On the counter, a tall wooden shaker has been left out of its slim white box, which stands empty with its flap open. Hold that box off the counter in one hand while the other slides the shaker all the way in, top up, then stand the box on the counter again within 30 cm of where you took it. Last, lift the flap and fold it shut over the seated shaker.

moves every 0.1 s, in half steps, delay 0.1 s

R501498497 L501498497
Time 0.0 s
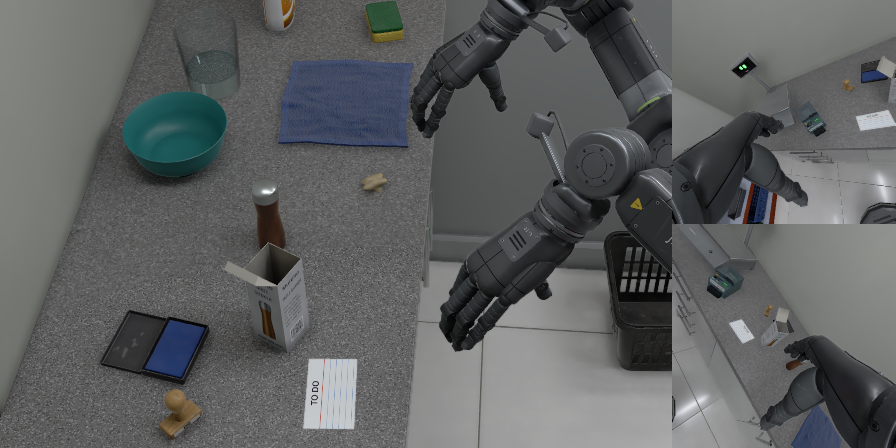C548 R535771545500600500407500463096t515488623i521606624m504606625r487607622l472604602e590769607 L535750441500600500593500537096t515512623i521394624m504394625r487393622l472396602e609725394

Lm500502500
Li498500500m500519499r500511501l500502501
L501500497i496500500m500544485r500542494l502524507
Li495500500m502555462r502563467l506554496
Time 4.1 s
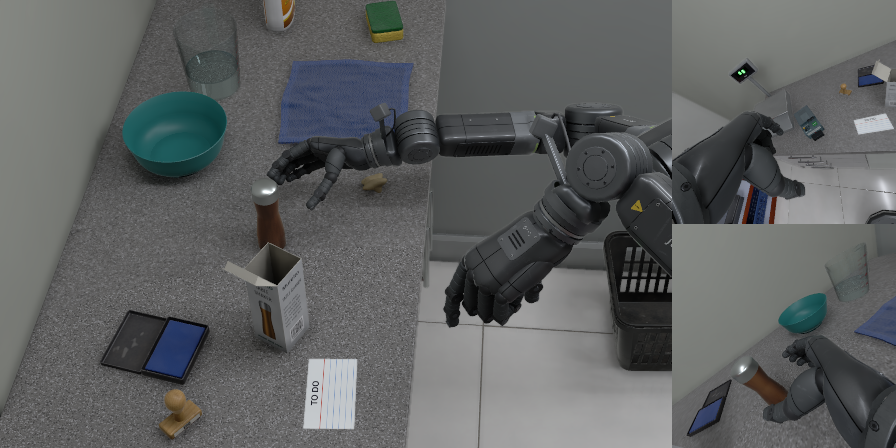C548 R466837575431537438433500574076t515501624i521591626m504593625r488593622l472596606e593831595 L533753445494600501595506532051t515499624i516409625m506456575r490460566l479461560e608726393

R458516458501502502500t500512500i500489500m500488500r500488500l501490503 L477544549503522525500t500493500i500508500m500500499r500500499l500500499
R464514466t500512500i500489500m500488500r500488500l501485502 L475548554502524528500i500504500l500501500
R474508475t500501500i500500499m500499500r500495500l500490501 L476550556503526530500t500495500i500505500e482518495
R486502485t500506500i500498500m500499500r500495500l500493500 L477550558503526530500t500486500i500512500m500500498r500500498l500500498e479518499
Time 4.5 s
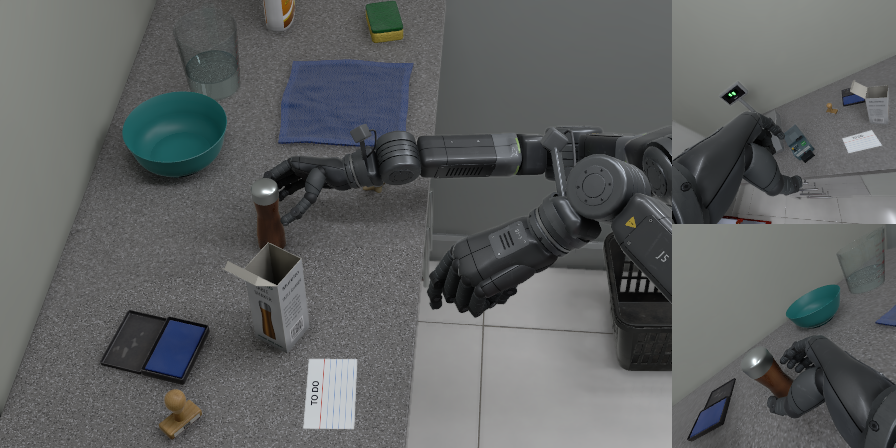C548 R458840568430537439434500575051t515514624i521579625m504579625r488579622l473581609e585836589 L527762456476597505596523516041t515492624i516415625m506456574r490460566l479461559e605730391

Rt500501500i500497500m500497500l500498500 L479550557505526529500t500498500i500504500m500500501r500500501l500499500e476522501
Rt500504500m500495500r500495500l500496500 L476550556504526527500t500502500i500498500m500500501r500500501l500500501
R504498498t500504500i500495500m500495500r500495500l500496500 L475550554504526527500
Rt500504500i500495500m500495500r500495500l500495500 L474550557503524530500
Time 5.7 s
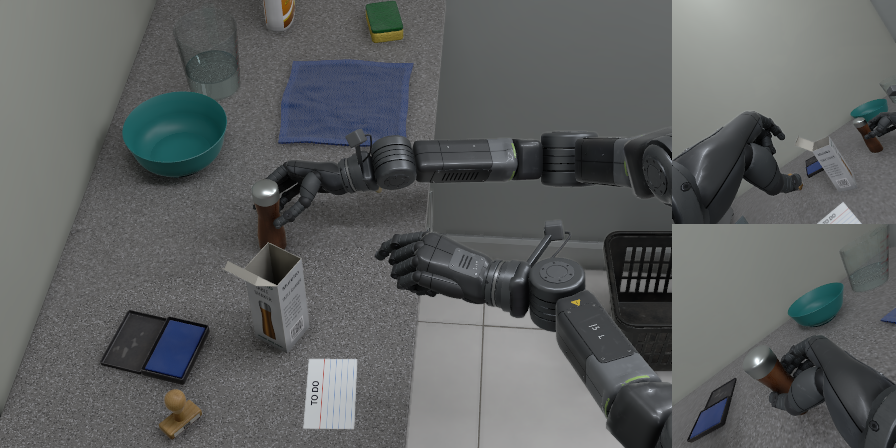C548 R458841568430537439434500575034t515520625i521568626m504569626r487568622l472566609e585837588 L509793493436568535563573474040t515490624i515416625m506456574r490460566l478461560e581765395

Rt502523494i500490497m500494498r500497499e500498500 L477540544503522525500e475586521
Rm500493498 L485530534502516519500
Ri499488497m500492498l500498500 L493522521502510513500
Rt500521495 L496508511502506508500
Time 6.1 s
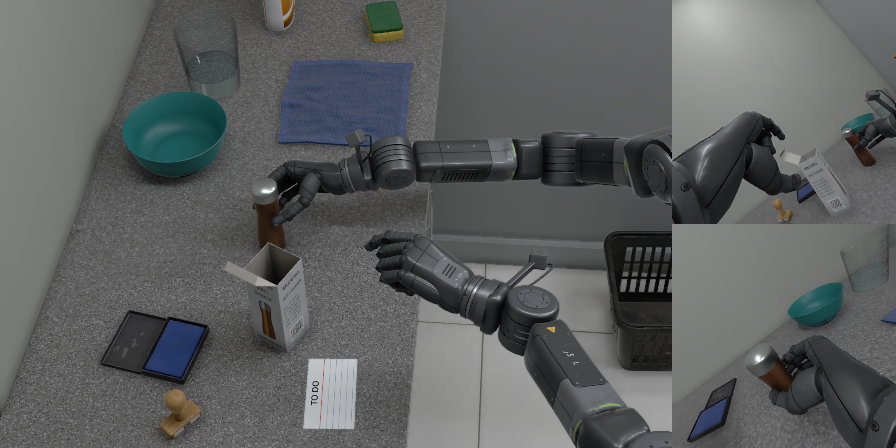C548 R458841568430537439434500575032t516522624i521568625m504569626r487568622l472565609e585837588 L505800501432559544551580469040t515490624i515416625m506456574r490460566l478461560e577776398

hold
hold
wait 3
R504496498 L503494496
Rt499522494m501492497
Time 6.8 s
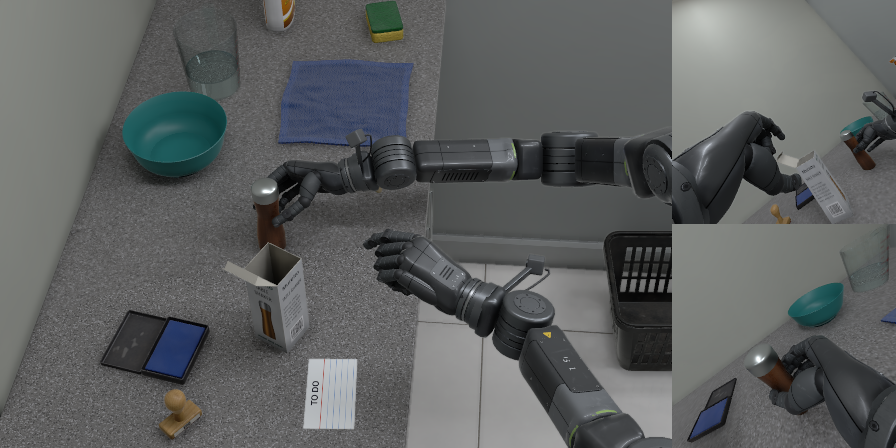C548 R458841568430537439434500575032t516522625i521568625m504569626r487568622l472564609e585837588 L505800502432557545548582469040t515490624i515416625m506456574r490460566l478461560e577780399

hold
L504498498
hold
hold
R504488498
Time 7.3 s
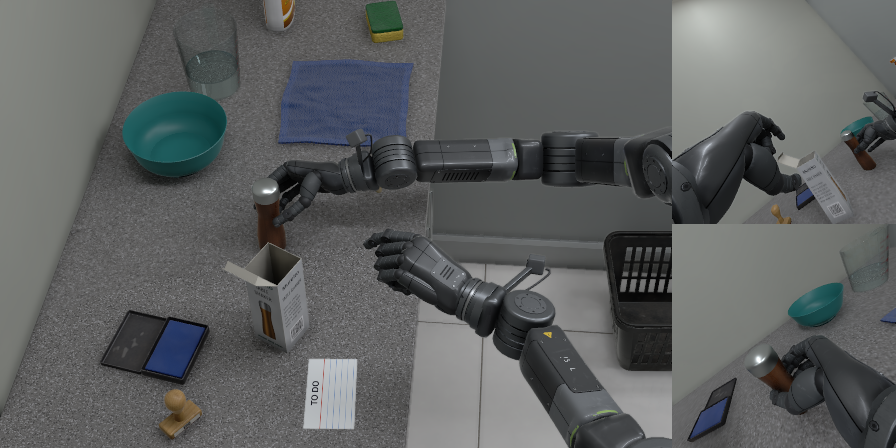C548 R458841568430537439434500575031t515522625i521568625m504569626r487568622l472564609e585837588 L505800501432557545548582469040t515490624i515416625m506456574r490460566l478461560e577780398

R504478498
R507470492504500503500e501490511
R515470484505500506500e508502503
R526470467510498515500
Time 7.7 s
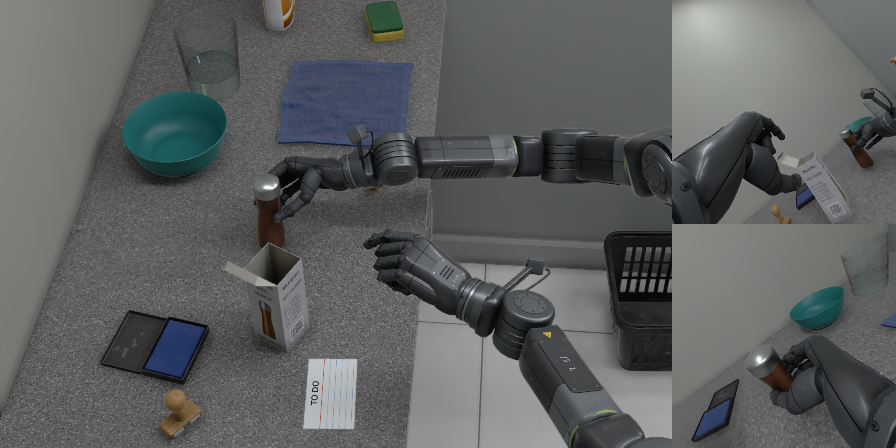C548 R459837566430537439434497575031t515522625i520568625m504569626r487568622l472564609e585836589 L505800502432558545548582469040t515490624i515416625m506456574r490460566l478461560e577780398

R539470452513500523500 L504496498
R550468438517500527500
R557466433519500531500
R560464427521500534500
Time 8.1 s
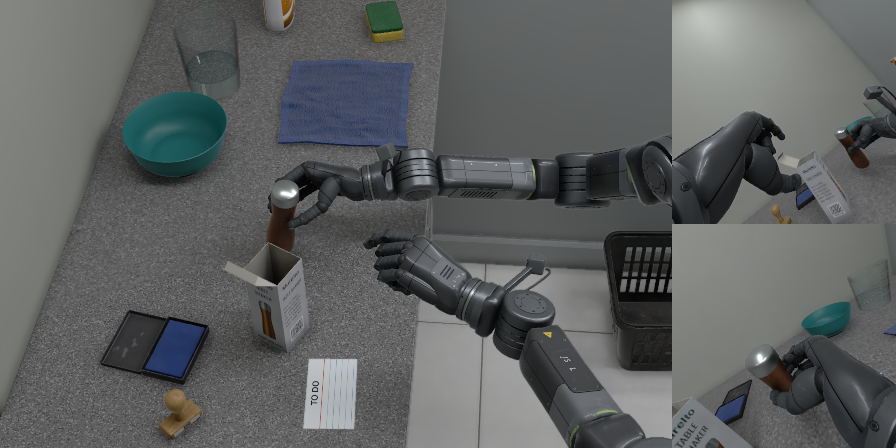C548 R468830555424531443436477573031t515522625i520568625m504569626r487568622l472564609e593848579 L505800501432557545548582469040t515490624i515416625m506456574r490460566l478461560e577780398

R559466425521500534500
R561468424521500534500
R560470422520498533500
R558470421520498533500
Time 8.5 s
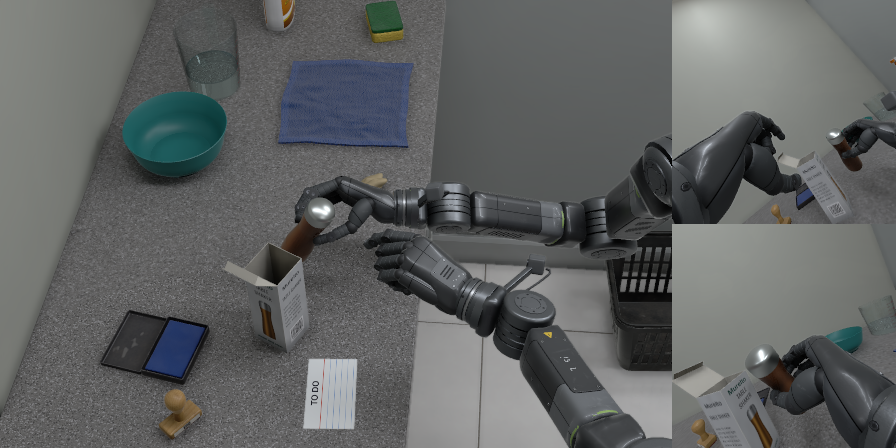C548 R479824540418521447444452568031t515522625i520568625m504569626r487568622l472564609e602860562 L505800502432557545548582469040t515490624i515416625m506456574r490460566l478461560e577780398

R552470419520500533500
R545472418521500534500
R536472418520500533500
R522474425518498529500
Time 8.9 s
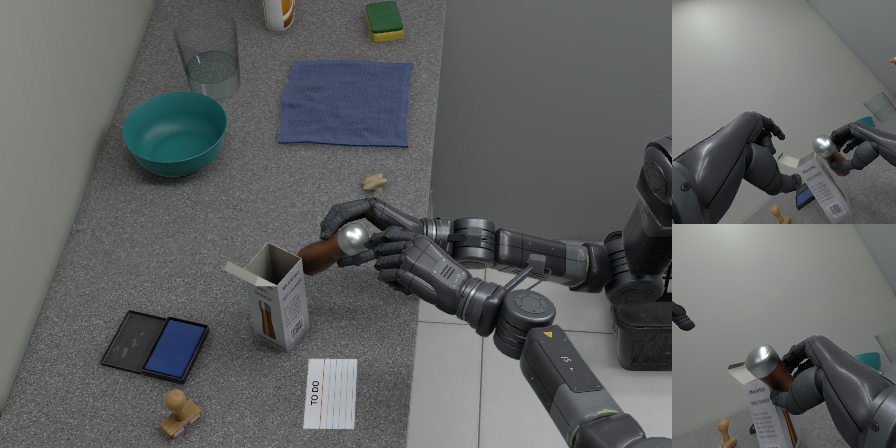C548 R488818524414509450458431559031t515522625i520567625m504569626r487568621l472564609e608866544 L505800501432557545548582469040t515490624i515416625m506456574r490460566l478461560e577780399

R508478434517498525500
R498484454511500519500
R495490471506500513500
R497492484
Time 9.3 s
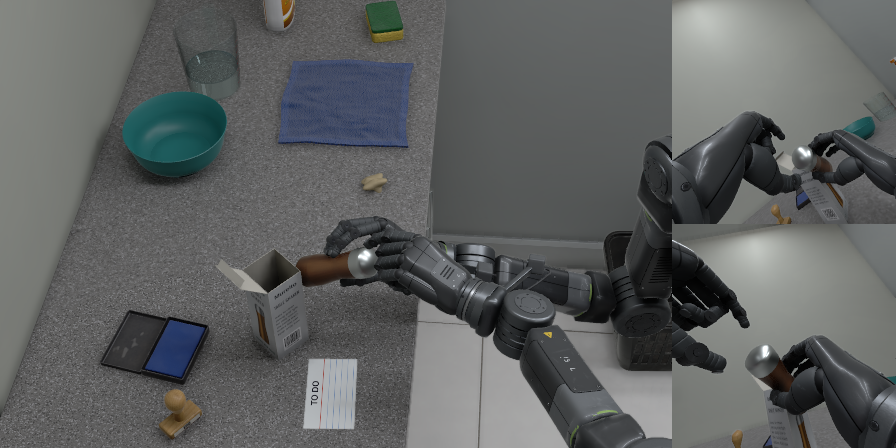C548 R488815514413502450468421553031t515522625i520567625m504569626r487568621l472564609e607867533 L505800502432557545548582469040t515490624i515416625m506456574r490460566l478461560e577780399

hold
R504496498
hold
hold
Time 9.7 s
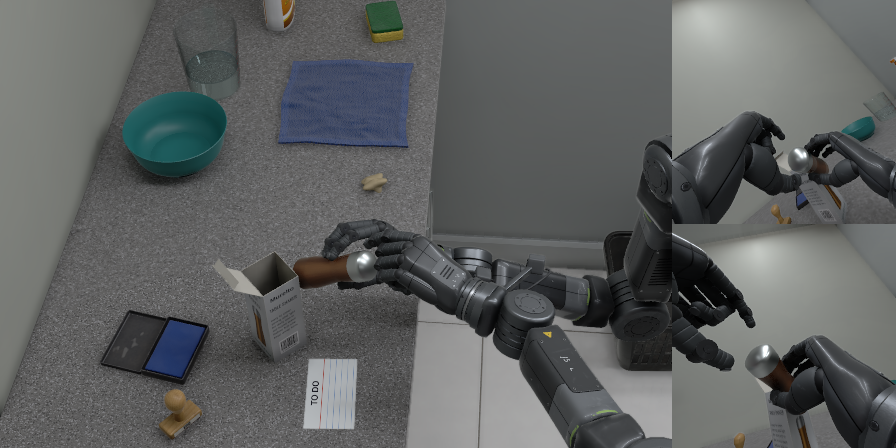C548 R488814513413501450469421553031t515522625i520567625m504569626r487568621l472564609e606867533 L505800502432557545548582468040t515490624i515416625m506456574r490460566l478461560e577780399

hold
L497504504498498501500
L492514511496496502500t500497500i500503500
L481524520496494502500t500495500i500505500
Rt501522494m500492497 L474526524e488544535
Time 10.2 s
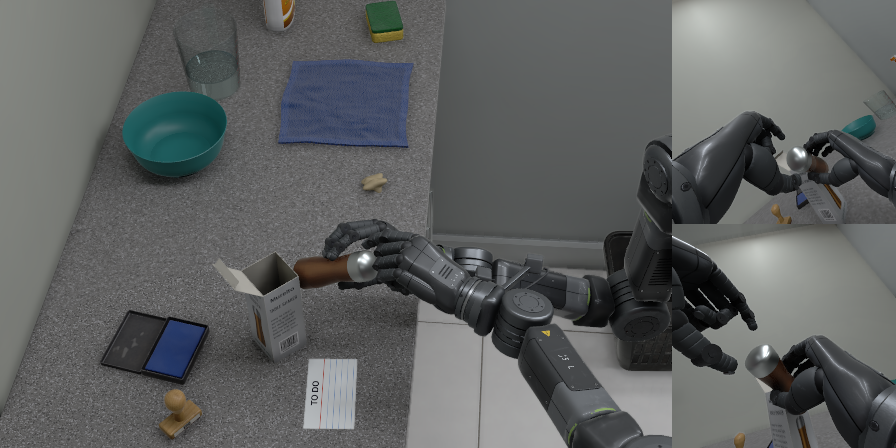C548 R488814513413501450469421553031t515522625i520567625m504569626r487568621l472564609e606867533 L503802503431558543548582468038t515489624i515417625m506456574r490460566l478461560e576782402

L476524518498496501500t500501500i499500500e492550526
L483516510t500495500i500506500m500500499r500500499l501500499e494540520
R503496496501500502500 L491506504501500502500t500499500i500502500m500501500r500499500l501500500e497520512
Lt500496500i500505500e500508504
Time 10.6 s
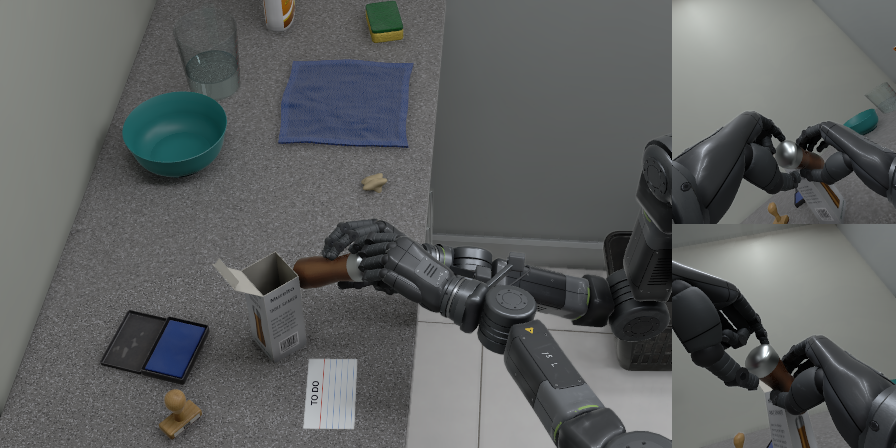C548 R488814514413501450468421553031t515522624i520567625m504569625r487567621l472564609e606868533 L498807507430558541549581468031t515485625i515422625m506456574r490460566l479461559e574790407

Lt499500500i500499500r500500501
Lt500498500i500503500
R502498499 Lt500495500i500501500m500499500
Li500501500r500500499
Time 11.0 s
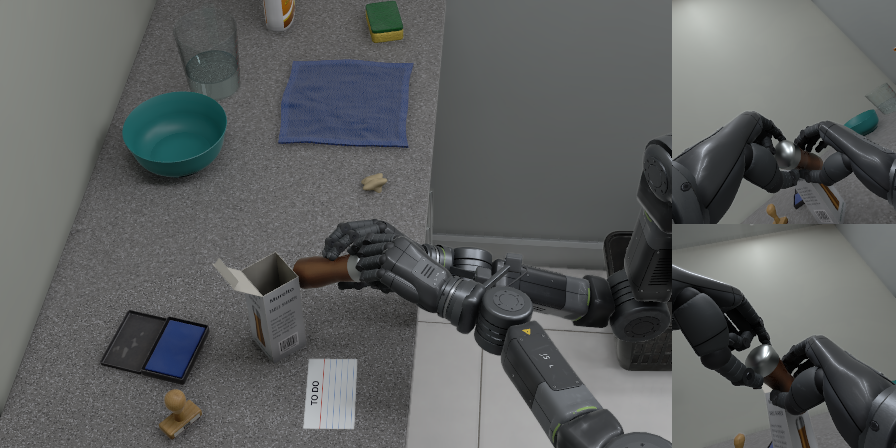C548 R488814513413501450469421552031t515521624i520567625m504569625r487567621l472564609e606867532 L498807507430558542548582468028t515483625i515424625m506457574r490460567l479461560e574790407

Lt500495500i500499500
Lt500496500
Lt500499500i500502500
Lt501493498i501511498m500500499r500500499l500499499
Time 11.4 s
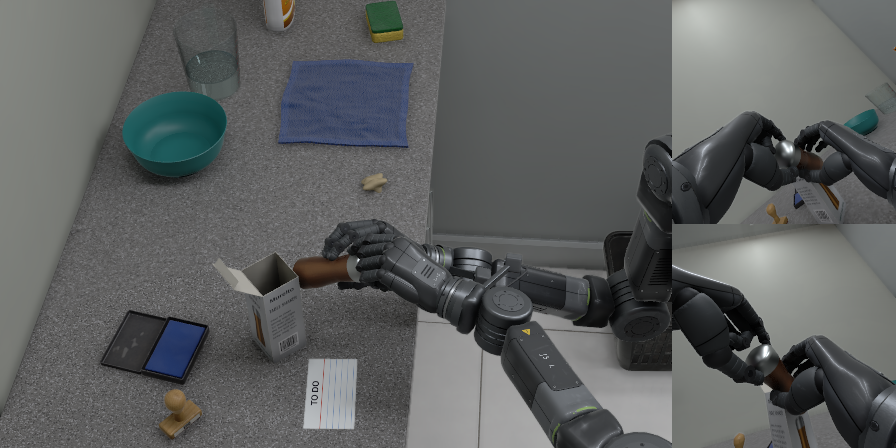C548 R488814514413501450469421552031t515521624i520567625m504569625r487567621l472564609e606867532 L498807507430558541548582468024t515479625i515423626m506456574r490460566l479461560e574790407

Lt501485496i502519496m500500497r500500497l500500497
Lt501479495i502522495
Lm500500497r500500497l501500497
Lt502479495m500500497r500500497l501499497
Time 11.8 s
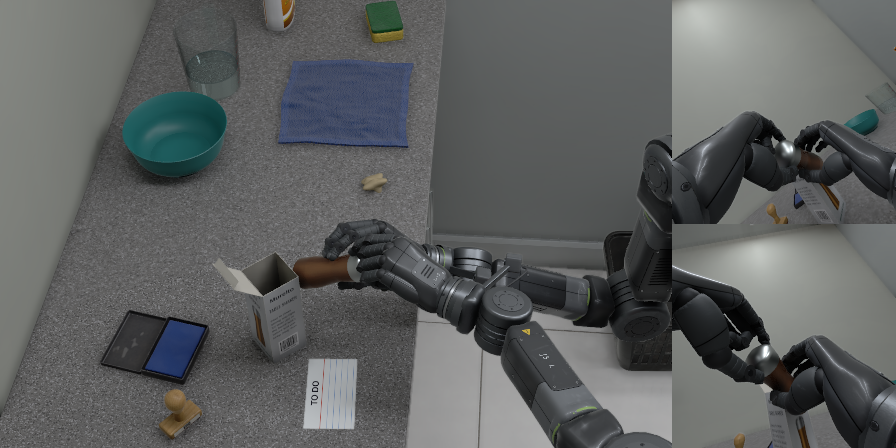C548 R488814513413501450469421552031t515521624i520567625m504569625r487567621l472564609e606867532 L498807507429557541548582468022t515478624i515426625m506456571r490460563l479461557e574790407

Lm500500497
Lm500500497r500500497l500500498
Li503521495m500500497l500500498
Rt501511498i500494499m500496499r500499500 Lm500500497r500499497l500500498
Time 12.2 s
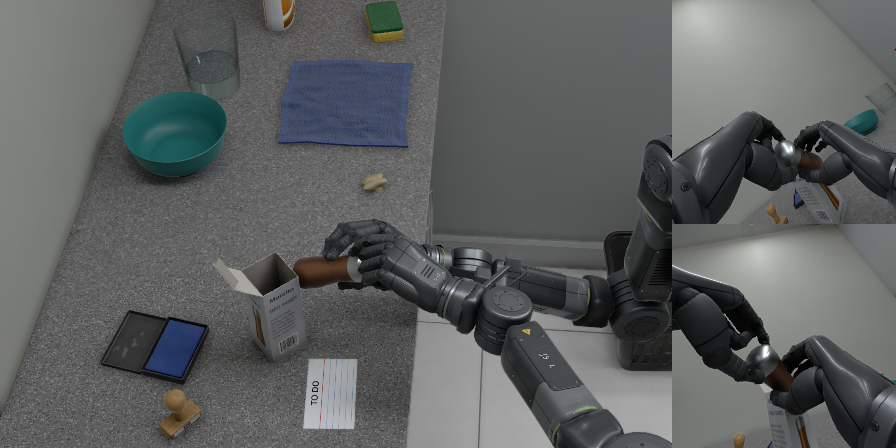C548 R488814513413501450469421552031t515521624i520567625m504569625r487567621l472564609e606867532 L498807507430558541548582468022t515478624i515426625m506456568r490460560l479460554e574790407

Rt499500500i500499500m500499500r500499500
Rt500499500i500501500m500501500r500501500l500501500 Lm500500497r500499498l500499498
Rt500499500i500502500m500502500r500502500l500502500
Rt500499500i500503500m500503500r500503500l500503500
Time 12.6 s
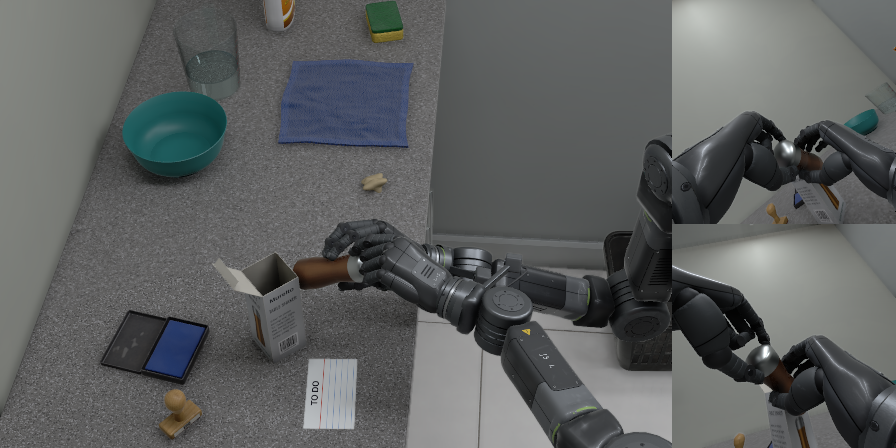C548 R488814514413501450469421553035t515519625i520568626m504569626r487568621l472564609e606867532 L498807507430558541548582468022t515478624i516426625m506456564r490459557l479460552e574790407

Rt500498500i500503500m500503500r500504500l500504500 Lm500499499r499499499l500499499
Rt500496500i500506500m500505500r500507500l500510500
Rt500498500l500511500
Rt500501500l500509500 Lr500498499
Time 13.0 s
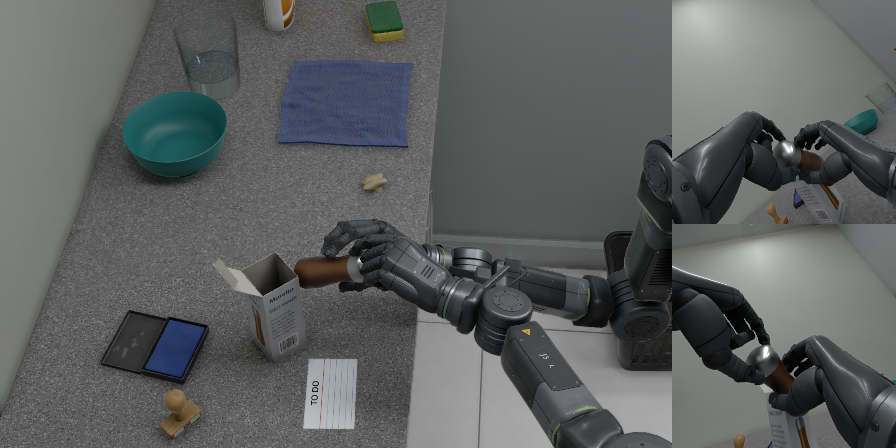C548 R488814514413501450469421552043t515516625i521573626m504574626r487574622l472572609e606867532 L498807507430558541548582468022t515478624i516426625m506455563r490458556l478458551e574790407

hold
R506500504t500498500i500505500m500504500r500504500l500505500
R511502510t500491500i500510500m500510500r500510500l500510500
R520504519t500486500i500515500m500515500r500515500l501511499
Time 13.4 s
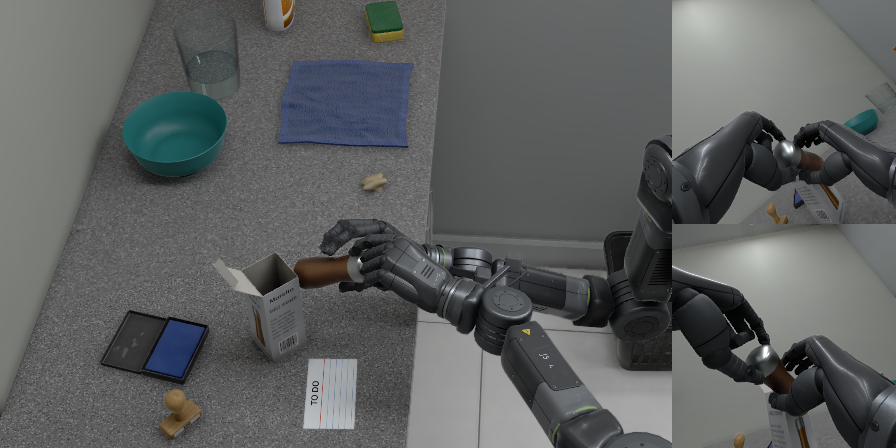C548 R489815514413501450469421552047t515516625i521578626m504578626r487578622l472581610e607867533 L498807507430558541548582468022t515478624i516426625m506455563r490457555l478458550e574790407

R526506525t500483500i500517500m500517500r500516500l501512498
R523506525499500498500t500487500m500512500r500512500l501508497
R514508520497500495500l500506498
R502508514491500491500
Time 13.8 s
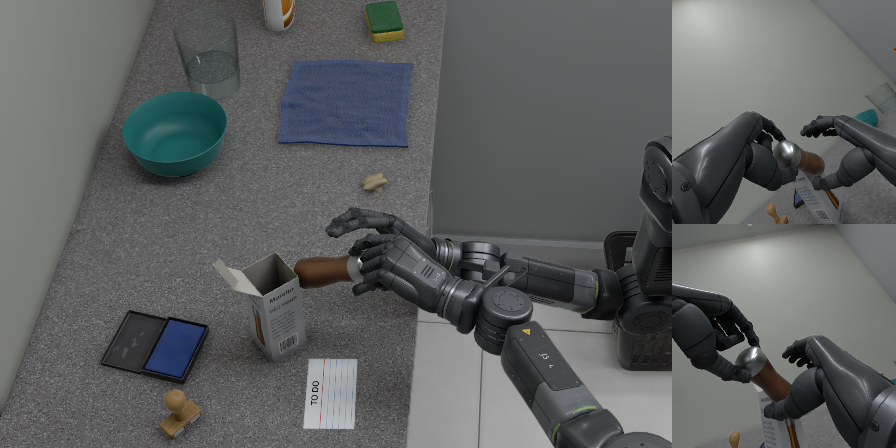C548 R493816519413501450468421553084t515497625i521596626m504596626r487596622l473594607e612867537 L498807507430558541548582468022t515478624i516426625m506455563r490457555l478458550e574790407

R493514512486500485500l499502499
R486518511481502478500l499502499 L507494497
R482520513476502474500e488502512 L517488494e502502490
R481520511474502473500e485502514 L533476486e507504477
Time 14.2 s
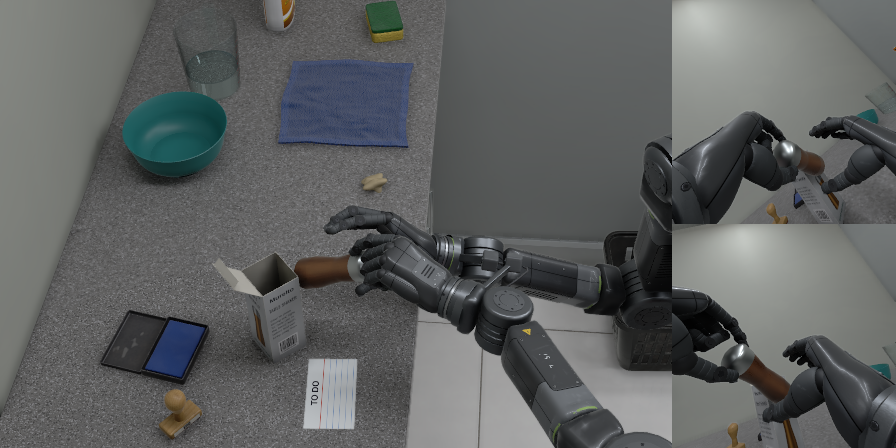C548 R491820522414506450460432561086t515496625i521597626m504597626r487597622l473595607e611867538 L499807507430558541548582468022t515478624i516426625m506455563r490457555l478458550e575790406

R479520512475502472500e481500516 L551464478e510494462
R480518510475502472500l500502499 L565446464e517472447
R480518510475500472500 L573436449502502499500e524454435
R481518507476500474500 L569432436e533444426
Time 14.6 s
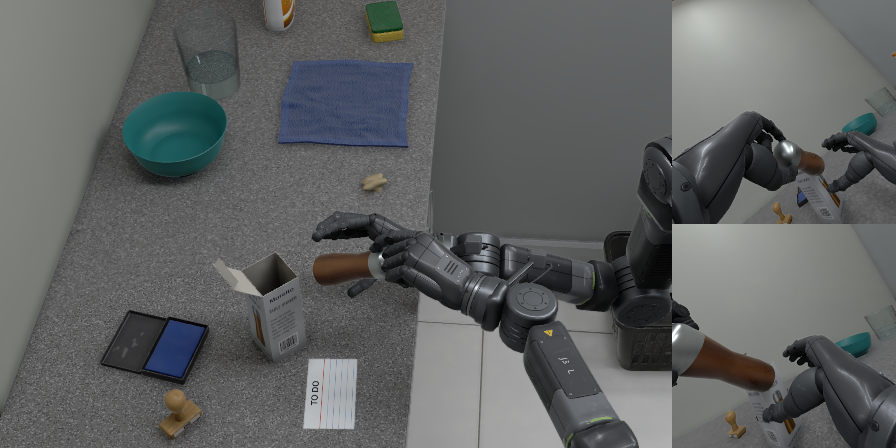C548 R486825525415514449449454572086t515496625i521597626m504597626r487597622l473596606e607867541 L509799501430558542548582469022t515478624i516426625m506455563r490457555l478458550e578785395

R478520506475502472500 L563432428502504499500e542444422
R480516505475502472500e466496516 L556434427e548450424
R480516505475502472500e463496524 L549440430502504499500e550456429
R482514504478502473500 L538452444e545466445
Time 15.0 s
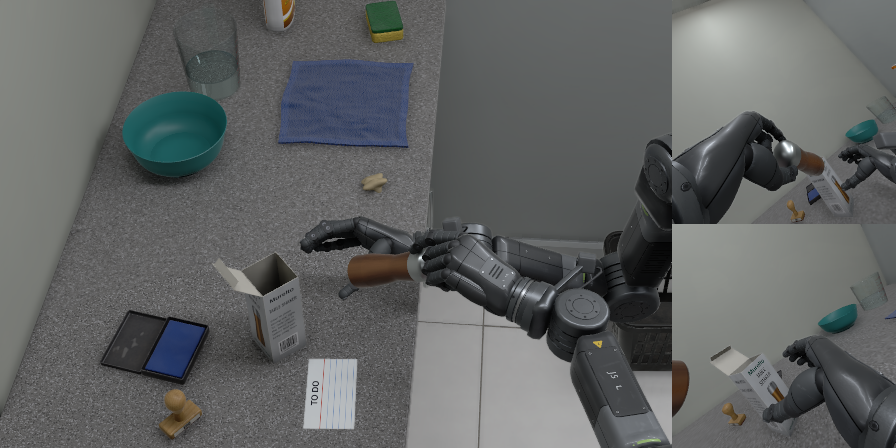C548 R482829526418521446443478579086t515496625i521597626m504597626r487597622l473596606e601866544 L521786487431557544548582468022t515478624i516426625m506455563r490457555l478458550e587775380

R486510502480500476500 L527464463e532476465
R489508501485500483500 L515482480502502499500e519486480
R494504501489500487500 L506492490
R497500499495500494500 Lt503479494
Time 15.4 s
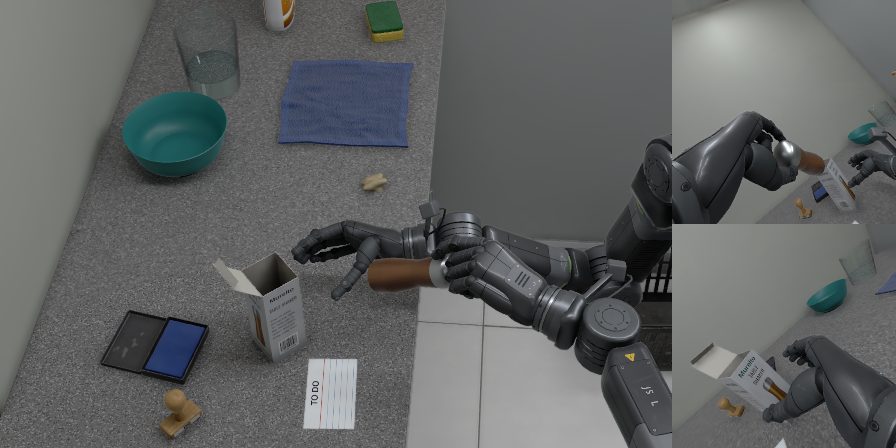C548 R479832526421525444441497581086t515496625i521597626m504597626r487597622l473596606e596865544 L526780481432558545548582468022t515478624i516426625m506455563r490457555l478458550e592771375

R500498500
hold
hold
hold
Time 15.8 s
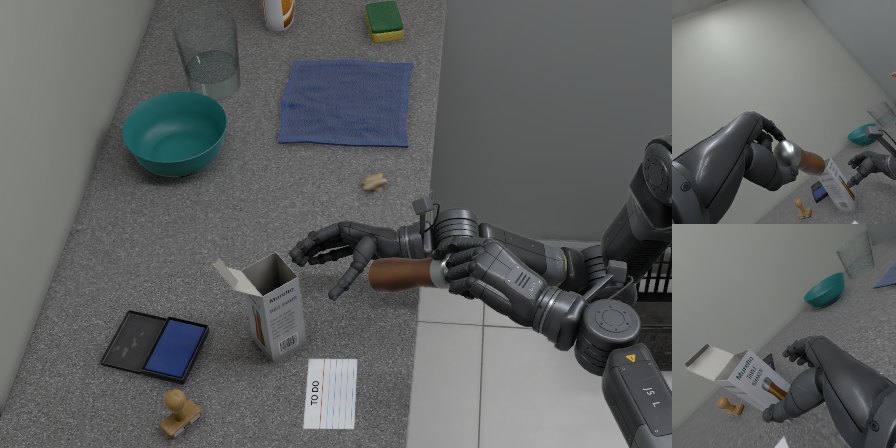C548 R478832527422526443441500581086t515496625i521597626m504597626r487597622l473596606e595865544 L526780480432558545548582469022t516478624i516426625m506455563r490457555l478458550e592771375

hold
hold
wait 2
R494500492500502500500e493498495
R483504484500504500500t500501500i500499500m500498500r500498500l500497501e484498490
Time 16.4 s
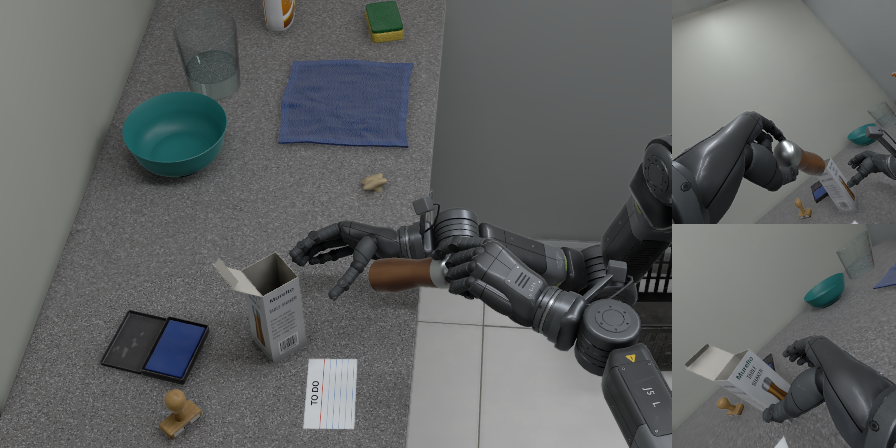C548 R478832527422526443441499581086t515496625i521597626m504597626r487597622l473597606e595865544 L526780480432558545548582469022t516478624i516426625m506455563r490457555l478458550e592771375

R467508469500504500500t500507500i500493500m500493500r500495500l500495502e472496483
R455512462500504500500t500504500i500499500m500501500l500498501e461492483
R449514458t500504500i500499500m500500499r500496500l499501500e458490478
R451516462500502500500t500499499i500500499m500498499l499499500e458488482
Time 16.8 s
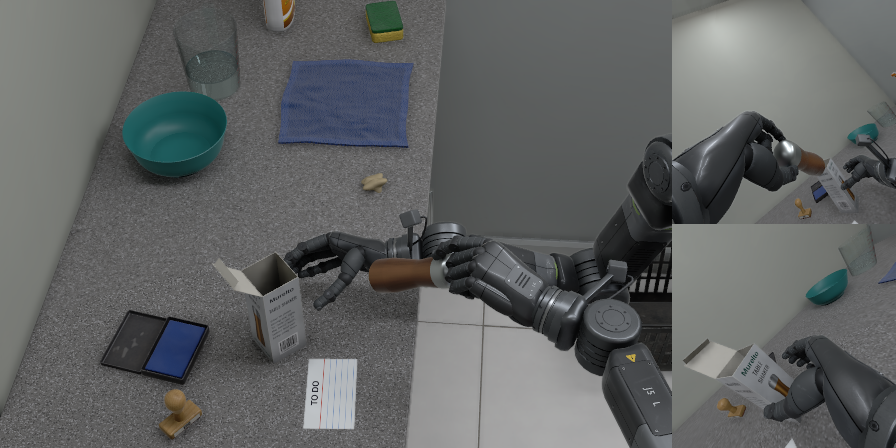C548 R471835521420526445443500582078t515501625i521593626m504594626r487593622l473591608e588863540 L526780480432558545548582469022t516478624i516426625m506455563r490457555l478458550e592771375

R461512470t500502500i500498500r500496500e467490491
R475506481t500503500i500497500m500495501e476492501
R489500490t500504500i500495500m500496500e488496503 L504498500
Rt500503500i500497500m500497500e496498502
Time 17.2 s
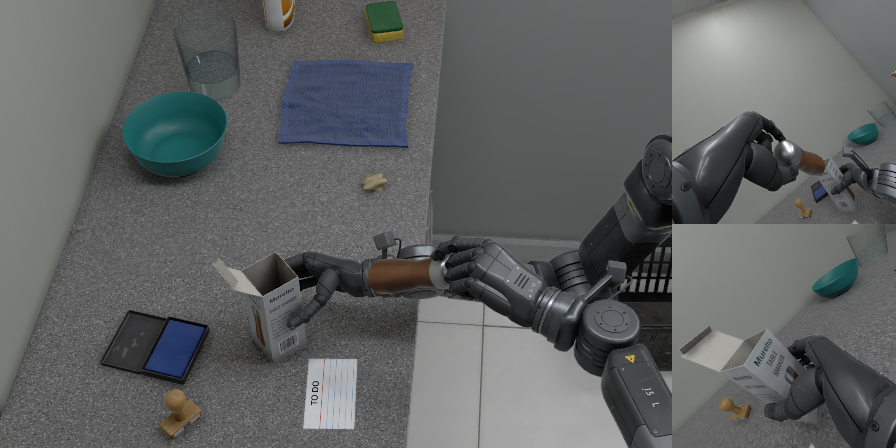C548 R463838515420526446444500583072t515503625i521591626m504590625r487589622l472590609e583862539 L525780480432558545548582469022t516478624i516426625m506455563r490457555l478458550e592771375

Rt500499500i500501500m500499500
R504498500t500505500i500498500m500498500r500495500l500496501
Rt500501500i500499500m500498500r500498500
Rt500503500i500496500m500495500r500495500l500494500
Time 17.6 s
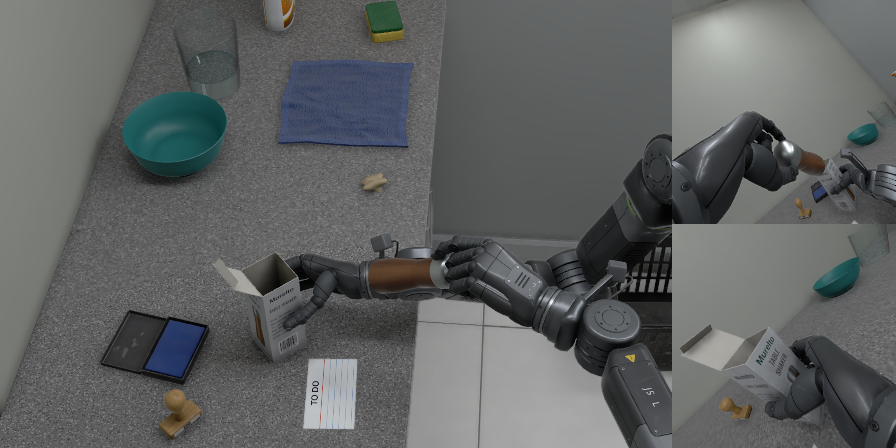C548 R463838515420526446444500583066t515507625i521588626m504587625r487586622l472588609e583862539 L526780481432558545548582469022t516478624i516426625m506455563r490457555l478458550e592771375

Rt500503500i500496500m500495500r500495500
Rm500495500l500496500
Rt500499500i501496500m500495500r500495500l500495500
Ri501496500m500501500r500501500l500494500
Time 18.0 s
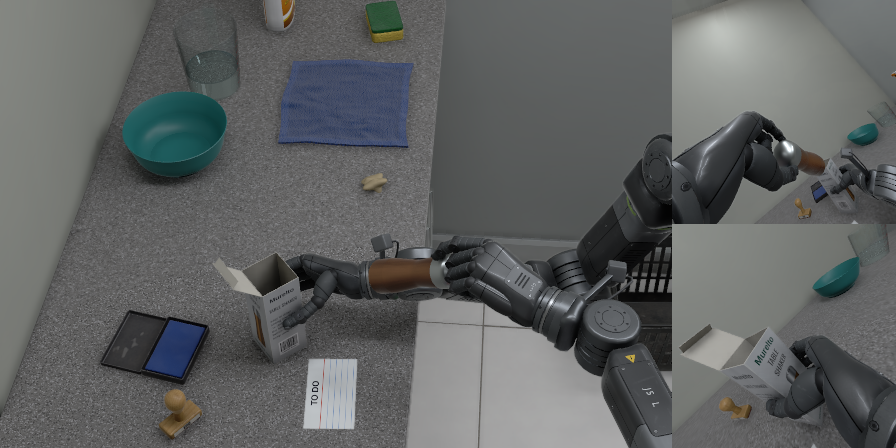C548 R463838515420526446444500583061t515508625i521584626m504583625r487582622l472582609e583862539 L526780481432558545548582469022t516478624i516426625m506455563r490457555l478458550e592771375

Ri500495500m500501500r500501500
Rt500499500i500495500l500501500
Rt500501500i499500500m500499500l501501500
Rt500507500i500499500m500498500r500499500
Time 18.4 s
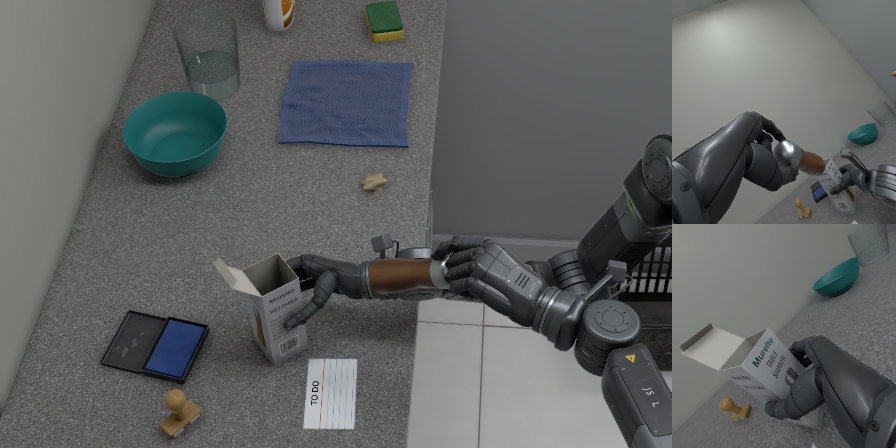C548 R463838515420526446444500583062t515504625i521580626m504583625r487582622l472579609e583862539 L526780481432558545548582469022t516478624i516426625m506455563r490457555l478458550e592771375

Rt500513500i500496500m500497500l500499500
Rt500514499i500493499m500497499r500498500
Rm500497499
Rt500513499i500490499m500495499r500498500l500498500
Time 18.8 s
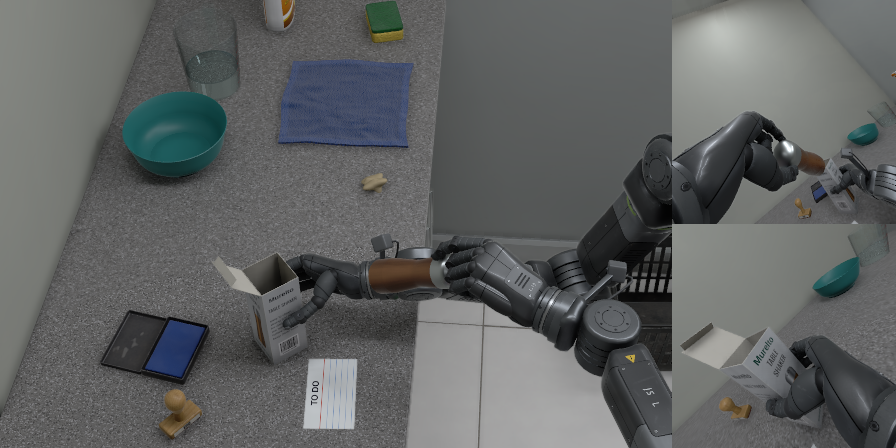C548 R463838515420526446444500583058t515508624i521581625m504581625r487581622l472579609e583862539 L526780481432558545548582469022t516478624i516426625m506455563r490457555l478458550e592771375

Ri500491499 Lt501479495
Rr500498500
hold
R502492499
R502482499
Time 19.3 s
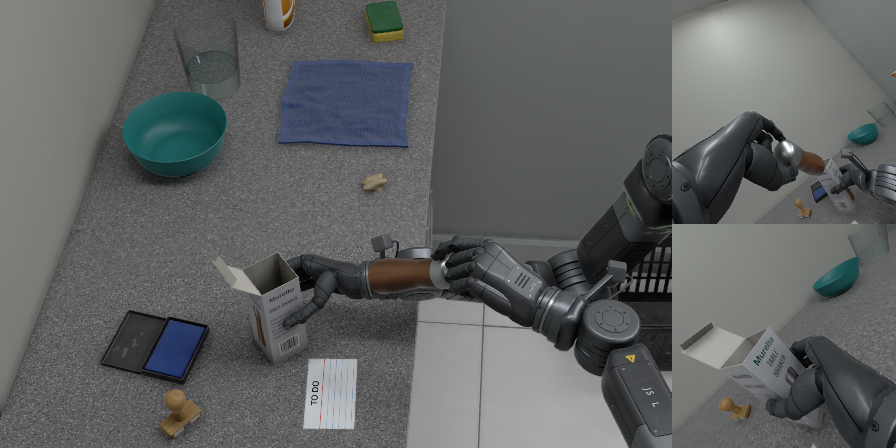C548 R463838515420526446444500583057t516508624i521580625m504580625r487580622l472578609e583862540 L526780481432558545548582469022t516478624i516426625m506455563r490457555l478458550e592771375

R504476498501500502500
R506474499502498504500
R512478497506496508500
R517480494513494514500
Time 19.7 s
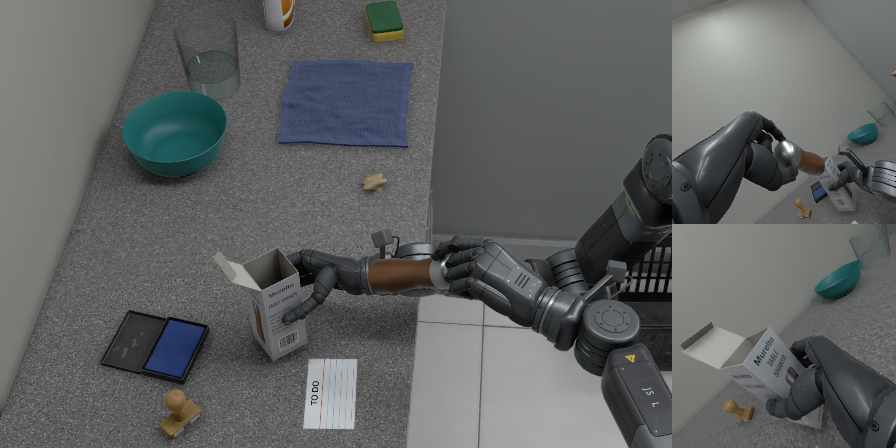C548 R463834515420525445443498582057t516508624i521580625m504580625r487580622l472578609e582861541 L525780480432558545548582469022t516478624i516426625m506455563r490457555l478458550e592771375

R524478491519490517500
R528476489522486523500
R532474487523486525500e523500544
R532474484526486525500e523498542
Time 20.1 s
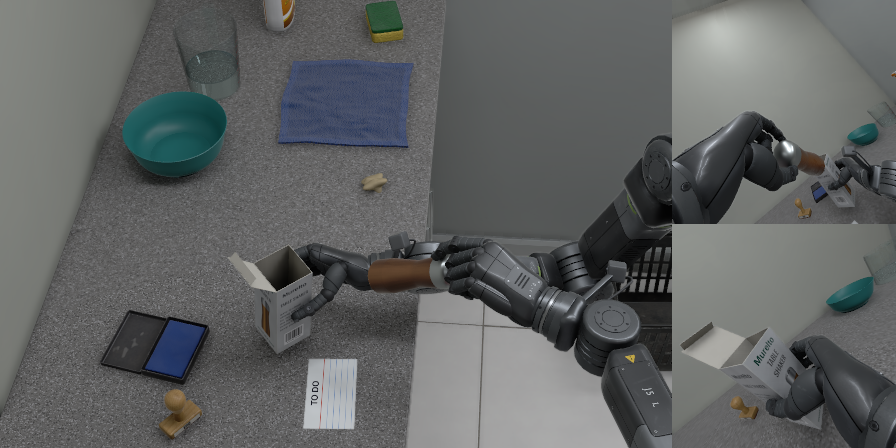C548 R468830513421523443439479576057t516508624i521580625m504580625r487580622l472578609e586862547 L526780481432558545548582469022t516478624i516426625m506455563r490457555l478458550e592771375

R531472485526486525500
R531472485526486525500
R531472485526486525500t499513499m500497500r500498499l501498500
R531468485526484525500
